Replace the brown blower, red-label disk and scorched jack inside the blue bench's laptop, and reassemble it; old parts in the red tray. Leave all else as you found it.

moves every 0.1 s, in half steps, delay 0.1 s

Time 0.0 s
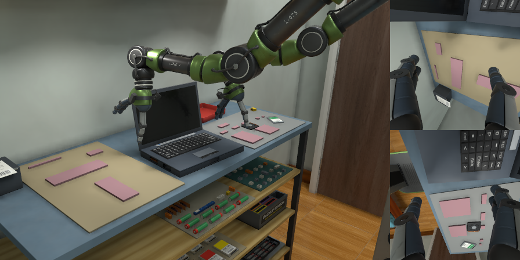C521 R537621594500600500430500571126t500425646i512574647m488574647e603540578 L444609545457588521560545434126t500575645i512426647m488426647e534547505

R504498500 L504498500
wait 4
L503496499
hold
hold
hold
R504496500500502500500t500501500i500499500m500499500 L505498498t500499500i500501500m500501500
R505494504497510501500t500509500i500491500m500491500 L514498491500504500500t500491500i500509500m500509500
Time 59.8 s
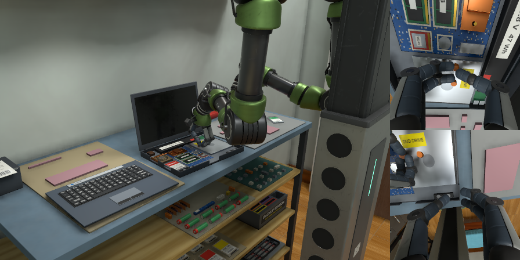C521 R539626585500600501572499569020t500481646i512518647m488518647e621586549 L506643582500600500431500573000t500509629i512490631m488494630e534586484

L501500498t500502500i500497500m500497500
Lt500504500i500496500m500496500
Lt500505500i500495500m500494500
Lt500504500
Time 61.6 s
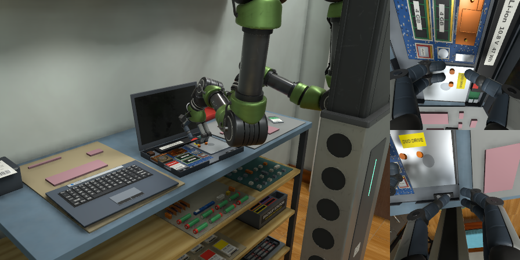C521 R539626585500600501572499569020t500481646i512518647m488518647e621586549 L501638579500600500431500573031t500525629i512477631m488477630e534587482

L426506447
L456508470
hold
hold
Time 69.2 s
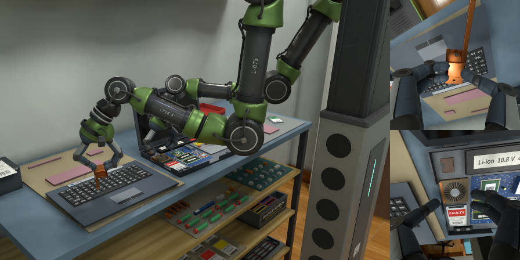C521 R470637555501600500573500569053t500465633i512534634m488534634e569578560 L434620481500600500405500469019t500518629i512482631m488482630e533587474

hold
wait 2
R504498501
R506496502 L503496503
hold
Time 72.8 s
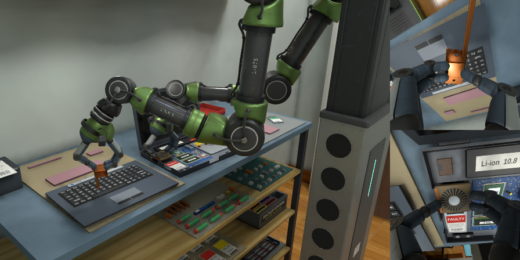C521 R471642555500600500572500569047t500468629i512532631m488532631e569578560 L434620481500600500405500469019t500518629i512482631m488482630e534587474

hold
hold
hold
R506494500505494504500
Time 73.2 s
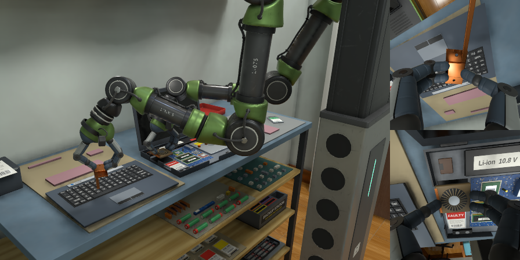C521 R471639555500600500572500569047t500468629i512532631m488532631e570578560 L434620481500600500405500469019t500518629i512482631m488482630e534587474

R511490500511488511500
R520484497522476521500
R530478499531466531500
R540474503539456537500
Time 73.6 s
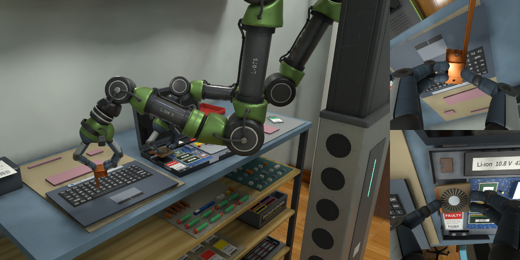C521 R472638555493599507566500575047t500468629i512532631m488532631e573579559 L434620481500600500405500469019t500518629i512482631m488482630e534587474

R548472510546450537500
R551470518551448535500
R554472526554446532500
R557470535557448529500
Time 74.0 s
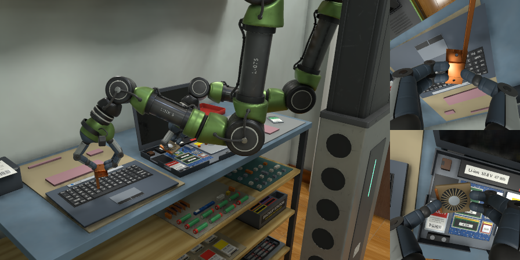C521 R479633557467591527544489589047t500468629i512532631m488532631e589585557 L435620481500600500405500469019t500518629i512482631m488482630e534587474

R560472545560448528500
R564472555562450522500
R567474565566450519500
R567474576568452514500
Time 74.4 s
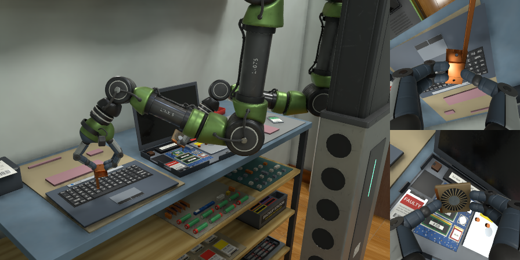C521 R488628565444572542519462590047t500468629i512532631m488532631e607587556 L434620481500600500405500469019t500518629i512482631m488482630e534587474

R569476587570454508500
R569476598572458502500
R572478608572460498500
R571480616574462492500
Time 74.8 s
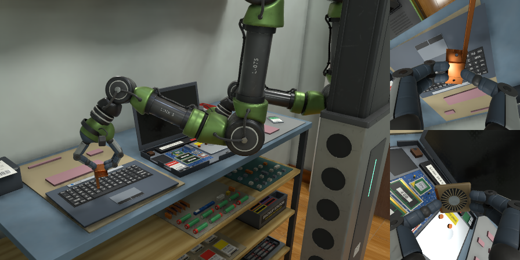C521 R499624580429550550500429571047t500468629i512532631m488532631e623586555 L434620481500600500405500469019t500518629i512482631m488482630e534587474

R571482626575464484500 L503498499
R568486634573468477500
R567488642572470470500 Lt500493496m500504499
R563492647570472465500
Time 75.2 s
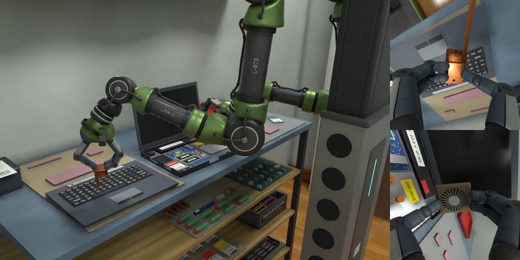C521 R511620602422535551480408534047t500468629i512532631m488532631e632584549 L435619481500600500405500469019t500518629i512482631m488482630e534587474

R558496649567472460500
R551500651563470454500
R545502649558470450500
R538504646552468443500
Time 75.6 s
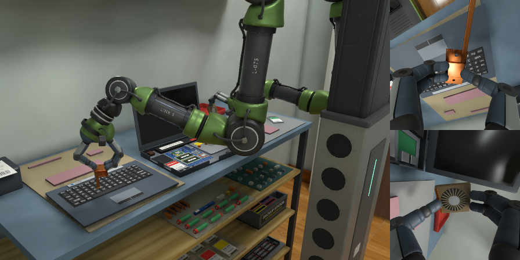C521 R519620623420534550459409497047t500468629i512532631m488532631e627585544 L435620481500600500405500469019t500518628i512482631m488482631e534587474

R531508641547466441500
R524510636542464437500
R516514631536462437500
R508516623530460434500
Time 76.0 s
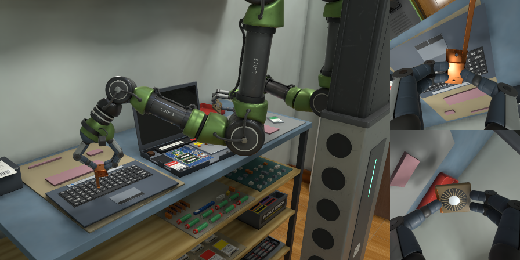C521 R526622649425549544435436459047t500468629i512532631m488532631e615587551 L435620481500600500405500469019t500518628i512482631m488482631e534587474

R500518616524458432500
R493520605521458431500
R488522596514456430500
R483524588510456431500
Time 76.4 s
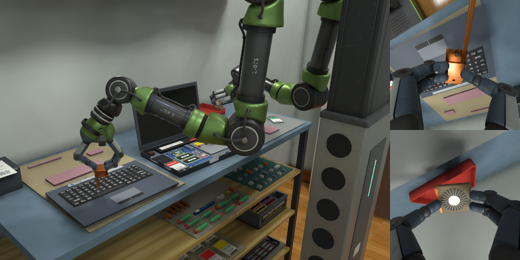C521 R526626668438570535430470435047t500468629i512532631m488532631e602586566 L435619481500600500405500469019t500518628i512482631m488482631e534587474

R478524579504454431500
R473526569496454432500
R470526561492456432500 Li500506497m500505498
R470524549487460439500
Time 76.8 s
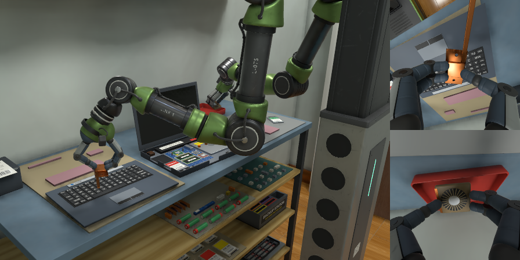C521 R522631681463590522443497418047t500468629i512532631m488532631e589580584 L435619481500600500405500469019t500518628i512482631m488482631e534587474

R475518537485468449500
R483512521486478464500
R491504512492486477500
R496502505494492487500
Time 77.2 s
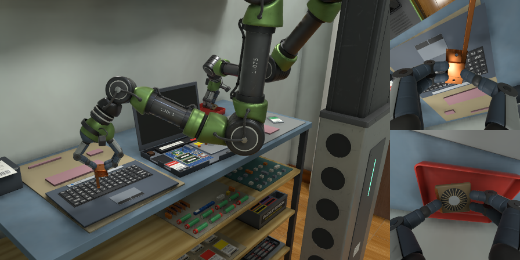C521 R519635687487599510459504409047t500468629i512532631m488532631e575569599 L434620481500600500405500469019t500518628i512482631m488482631e534587474

R499500504495494490500
R499500502
hold
Rm500492497
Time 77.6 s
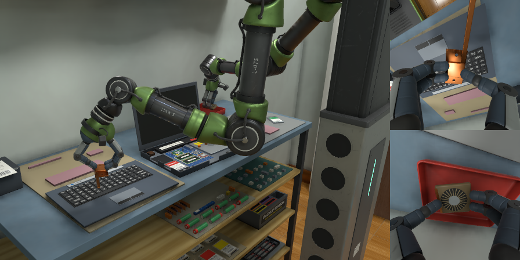C521 R518635688492599507463504407047t500468629i512532631m488532631e571565603 L435619481500600500405500469019t500518628i512482631m488482631e534587474

hold
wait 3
R501500496
hold
hold
